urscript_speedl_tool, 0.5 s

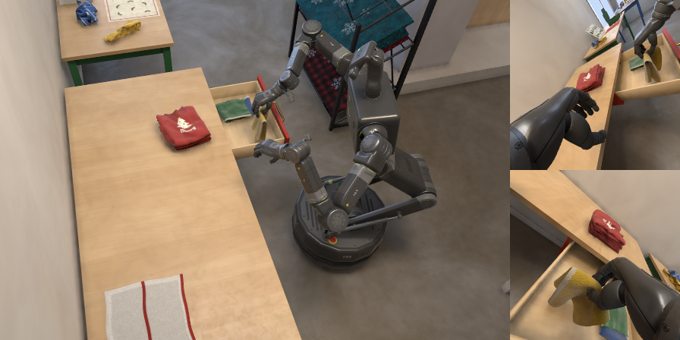R 117 1566 1577, -14 99 -4, -95 -15 -26, 3, tips 18 40 123, 22 59 126, 4 58 125, -13 53 121, -27 54 109. L 134 1451 1219, -18 97 16, 73 24 -63, 39, tips 15 -19 124, 21 -74 126, 4 -74 126, -13 -74 122, -28 -77 110. Base. Camera 2383, 5 78 62, 100 -6 0

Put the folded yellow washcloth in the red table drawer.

speedl(in_tool([-0.004, -0.041, 0.057, 0.31, -0.02, 0.00]), a=5) # right
rq_move(255) # right
set_thumb([0.000, 0.002, -0.002]) # right
set_index([0.000, 0.000, 0.000]) # right
set_middle([0.000, 0.000, 0.000]) # right
set_ring([0.002, -0.002, 0.000]) # right
set_little([0.000, 0.000, 0.000]) # right
speedl(in_tool([0.000, 0.000, 0.000, 0.00, 0.00, 0.00]), a=5) # left
rq_move(150) # left
set_thumb([0.000, 0.000, 0.000]) # left
set_index([0.000, 0.000, 0.000]) # left
set_middle([0.000, 0.000, 0.000]) # left
set_ring([0.000, 0.000, 0.000]) # left
set_little([0.000, 0.000, 0.000]) # left
set_base([0.000, 0.000, 0.000])
